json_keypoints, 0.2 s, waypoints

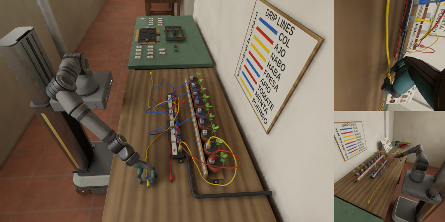R 416 -525 838, 9 -76 -65, 98 17 -7, 3, tips 15 28 90, 15 50 92, 5 38 53. Base. Camera 477 -878 1613, 4 71 -70, 100 -5 0
{"arm": {"points": [405.4, -433.8, 915.0, 405.1, -526.8, 838.4, 427.3, -522.9, 836.8], "thumb": [14.9, 28.3, 90.1], "index": [15.1, 49.6, 91.6], "middle": [5.4, 37.5, 53.3]}, "base": [0.0, 0.0, 0.000]}

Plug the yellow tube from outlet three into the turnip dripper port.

{"arm": {"points": [396.1, -412.7, 969.1, 396.7, -502.0, 888.4, 416.5, -498.8, 887.4], "thumb": [14.9, 32.8, 88.1], "index": [16.1, 43.6, 88.6], "middle": [5.4, 37.1, 53.4]}, "base": [0.0, 0.1, 0.000]}
